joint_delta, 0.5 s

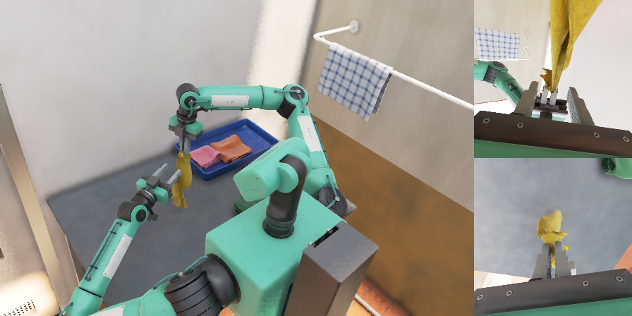R joints 118 28 -97 93 -62 90 -45, 565 -74 290, -3 9 -100, -94 -35 0, 7. L joints 42 38 -45 123 84 -18 159, 537 0 251, 34 -93 16, 94 34 2, 46. Torso joints 537. Base. Camera -314 552 1100, 55 -57 -61, -66 -74 9

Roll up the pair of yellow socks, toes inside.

R495456508506501481547499 B500500500
